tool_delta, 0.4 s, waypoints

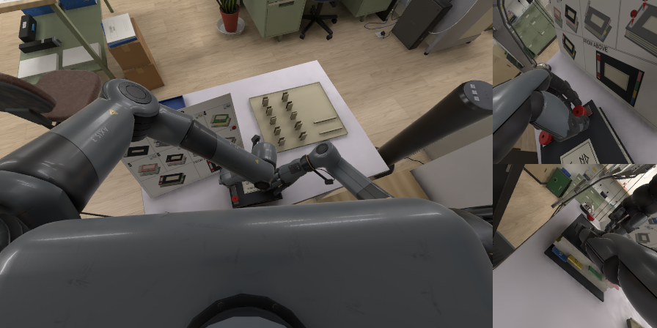R 139 774 230, -24 97 -4, -92 -24 -30, 28, tips 58 103 74, 33 143 97, 6 153 101, -22 145 97. L -54 716 229, 0 100 -1, 98 1 20, 15, tips 25 -33 123, 25 -69 125, 6 -59 123, -14 -43 56. Base. Head -4 68. Camera 1500, 0 93 38, 100 0 0

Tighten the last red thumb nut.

R504496510508502498485t500500500i499497503m497481517r500500500 L504499500500500500522t494513501i501492500m500485501r500501505 B500500500
